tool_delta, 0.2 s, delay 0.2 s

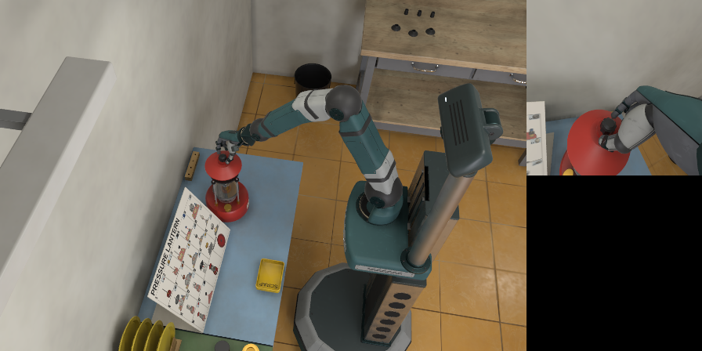R -147 1440 1114, -28 94 -21, -60 0 80, 24, tips 15 20 124, 15 74 126, 6 44 70. Base. Camera 1763, 0 81 58, 100 0 0

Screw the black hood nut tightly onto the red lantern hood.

R501501500507478474500t500500500i500501500m500500504 B500500500
